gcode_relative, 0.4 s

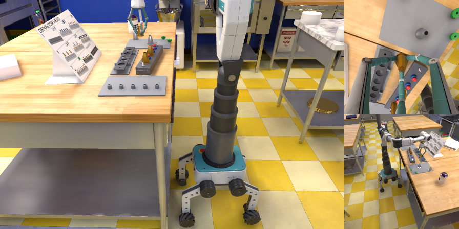R 451 -486 1014, 1 0 -100, -97 23 -1, 30, tips 0 -21 199, 19 11 199, -19 11 199. Base. Camera 306 1060 1438, -2 -83 -56, -100 4 -2

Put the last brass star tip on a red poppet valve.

G91 G1 X-56.0 Y58.6 Z-8.2 A0.0 B0.0 C0.0 S14.9
